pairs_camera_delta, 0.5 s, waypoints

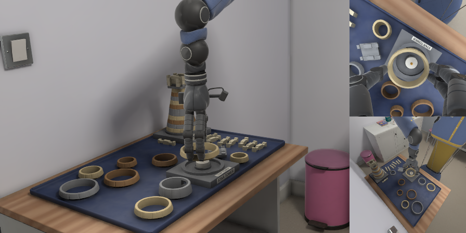R 69 80 1285, 7 96 27, -21 28 -94, 100, tips 0 -61 177, 15 62 178, -15 61 178. Base. Camera 515, -7 -96 -27

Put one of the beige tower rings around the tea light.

position x=+8 y=+14 z=-7 rotation rx=-0.3 ry=+0.0 rz=-0.2 grip=-15 thumb thumb_x=+0 thumb_y=+9 thumb_z=+0 index index_x=+0 index_y=-6 index_z=+0 middle middle_x=+0 middle_y=-7 middle_z=+0 | base forward=+0 left=+0 turn_left=+0.0
